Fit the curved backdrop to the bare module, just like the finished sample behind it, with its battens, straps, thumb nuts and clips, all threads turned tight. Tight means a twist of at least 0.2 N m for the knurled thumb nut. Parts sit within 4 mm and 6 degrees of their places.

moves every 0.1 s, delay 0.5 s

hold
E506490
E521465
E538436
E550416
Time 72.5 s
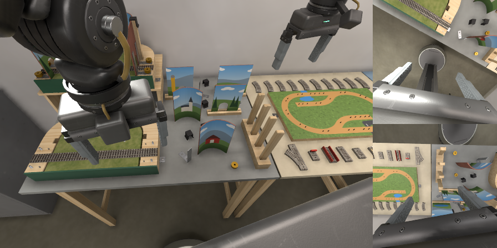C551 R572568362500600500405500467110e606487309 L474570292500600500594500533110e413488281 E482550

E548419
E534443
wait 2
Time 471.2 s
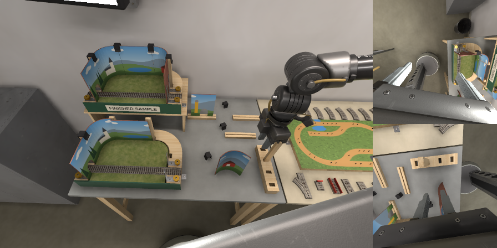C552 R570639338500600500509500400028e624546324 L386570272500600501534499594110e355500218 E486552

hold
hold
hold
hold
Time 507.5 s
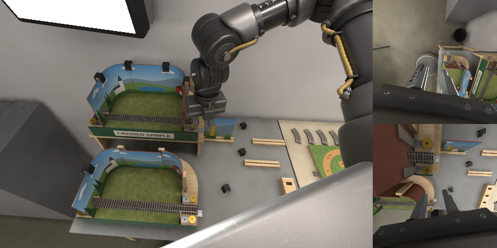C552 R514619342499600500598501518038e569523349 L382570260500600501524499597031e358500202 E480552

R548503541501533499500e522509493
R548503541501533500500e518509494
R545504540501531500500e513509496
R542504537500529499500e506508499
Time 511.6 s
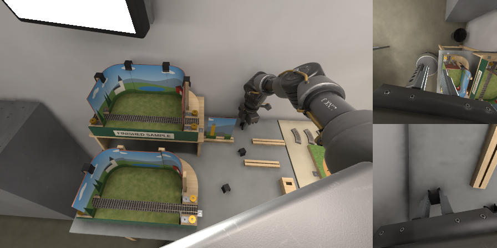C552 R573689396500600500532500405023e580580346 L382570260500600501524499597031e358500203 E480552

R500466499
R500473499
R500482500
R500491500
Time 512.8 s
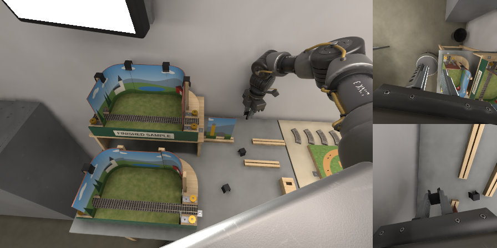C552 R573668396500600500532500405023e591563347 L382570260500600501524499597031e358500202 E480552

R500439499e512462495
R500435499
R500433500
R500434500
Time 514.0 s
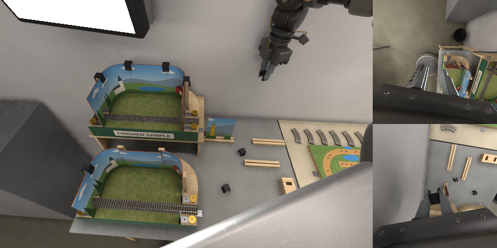C552 R573605396499600500532501405023e599527341 L382570260500600501524499597031e358500202 E480552

R492505487e508496494
R489524482e516509497
R486537479e519517499
R484549476e520527502
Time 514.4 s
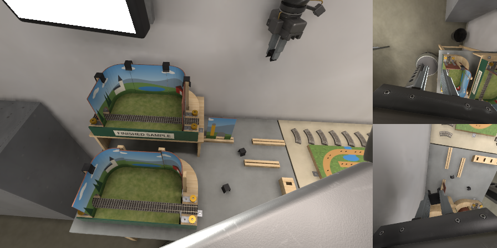C552 R572585395500600500532500405023e594511338 L382570260500600501524499597031e358500203 E480552

R483553474
R483552474
R483546476
R486539479
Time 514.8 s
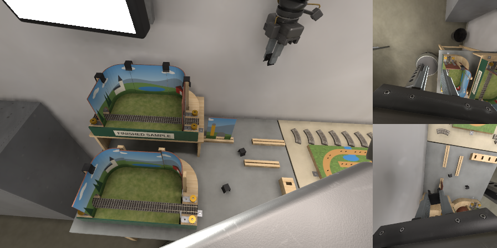C552 R569590389500600500532500405023e597509336 L382570260500600501524499597031e358500203 E480552

R489530484e503522505
R493521488
R496515492
R498507496
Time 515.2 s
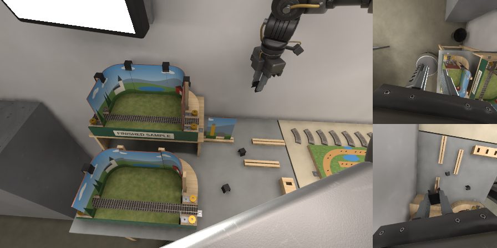C552 R562611378500600500532500405023e603520337 L382570260500600501524499597031e358500202 E480552

hold
R499499500
hold
hold
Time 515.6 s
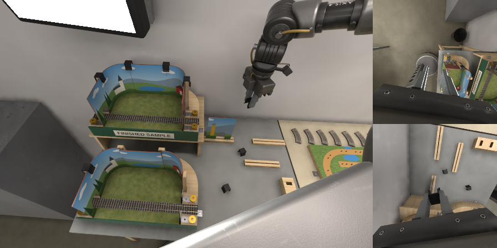C552 R558623372500600500532500405023e604529340 L382570260500600501524499597031e358500203 E480552

hold
B496500505
B486500518
B473499537
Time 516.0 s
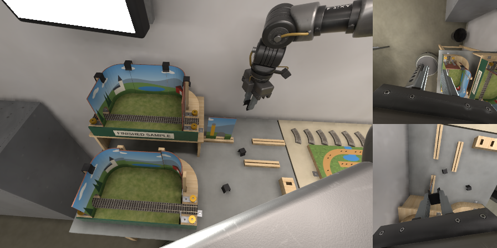C552 R557624371500600500532500405023e604530340 L382570260500600501524499597031e358500203 E480552

R499497495 L500499493 B462498552
B457498559
R499496494 L499499491 B457498556
B463498548
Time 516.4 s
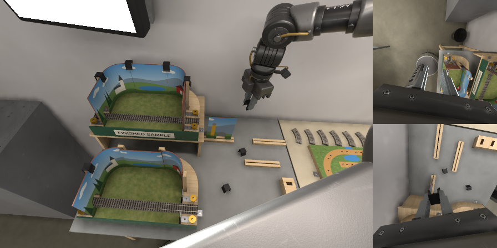C552 R557625371500600500532500405023e604530339 L382570260500600500524500597031e358500203 E480552

B475499533
L503500509 B490500513
R503505507 L502501511
hold
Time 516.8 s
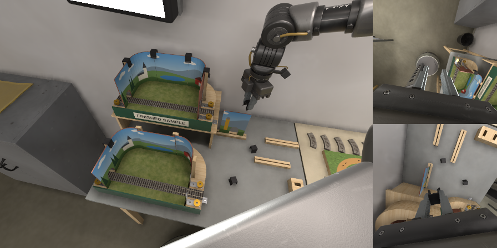C552 R557624371500600500532500405023e606530341 L382570260500600501524499597031e357500209 E480552

hold
hold
hold
hold
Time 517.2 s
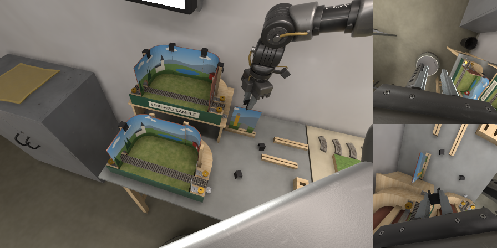C552 R557624372500600501532501405023e603530342 L382570260500600501524499597031e357501204 E480552

hold
hold
hold
hold
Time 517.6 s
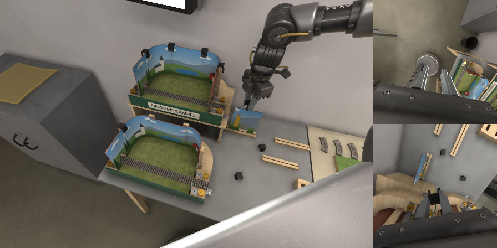C552 R557625371500600500532500405023e604530340 L382570260500600501524499597031e358500203 E480552

R495494495500501500500
R488489491500502500500
R479482487500504500500
R470479484500505500500
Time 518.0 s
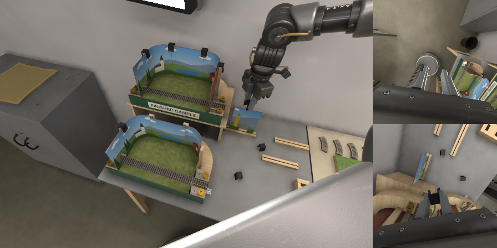C552 R557625371500600500532500405023e604530340 L382570260500600501524499597031e358500202 E480552

R458480479500507500500
R449485474500509500500e464486512
R444493472499510500500e455488514
R442500473499510500500
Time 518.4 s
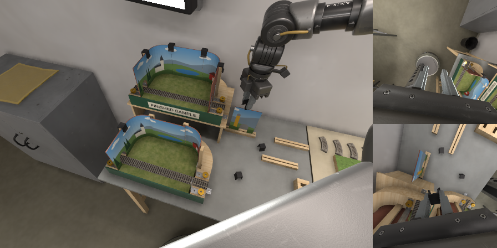C552 R554622369500600500530500405023e603529341 L382570260500600501524499597031e358500203 E480552

R440507474499510500500
R440511477500511500500
R440514481500511500500
R440514484500510501500e440509506
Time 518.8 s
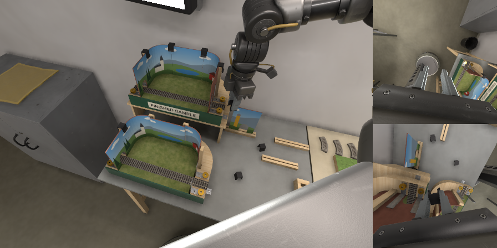C552 R536614359500600501519501402023e593524343 L382570260500600501524499597031e358500203 E480552

R438514488500510501500e437509501
R438513493500510501500
R437514501500510500500
R439514510500510500500
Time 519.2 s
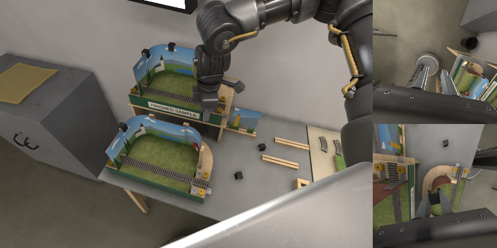C552 R511617348501600500504500400023e570523349 L382570260500600501524499597031e358500203 E480552

R445514521500510501500
R453513529501509501500
R466513534501508501500
R479512534501506501500
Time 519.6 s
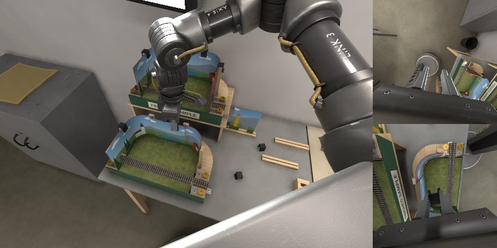C552 R485623344500600500489500401023e544528350 L382570260500600501524499597031e358500203 E480552

R494510533e484508493
R505509530e493506497
R508506526
R507505517
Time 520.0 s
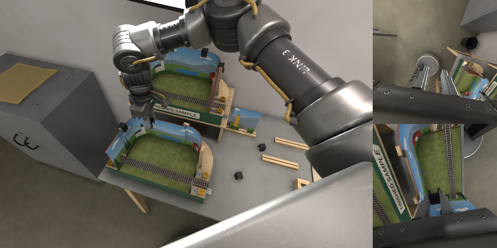C552 R463629352501600499476499403023e521536344 L382570260500600501524499597031e358500203 E480552

R504502509
hold
hold
hold
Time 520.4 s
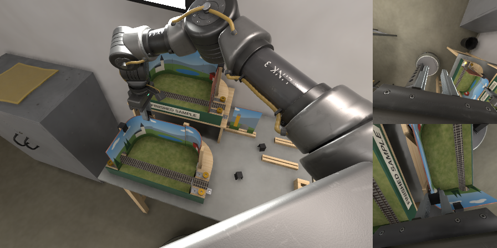C552 R460634365500600499472499404023e513541341 L382570260500600501524499597031e358500203 E480552

R501500500
R501503501
R501505501
R500506501
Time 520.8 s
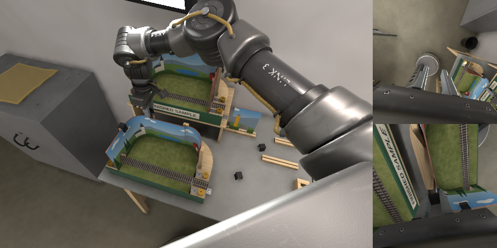C552 R461635368500600500472500404023e513542341 L382570260500600501524499597031e358500203 E480552

R500505500
R500504501
R501504502
R502504503
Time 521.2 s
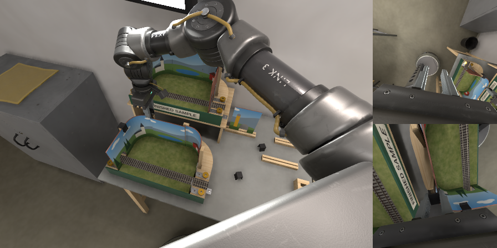C552 R461635368500600500472500404023e513542341 L382570260500600501524499597031e358500203 E480552

R501505502
R501506501
R500506500
R500506500
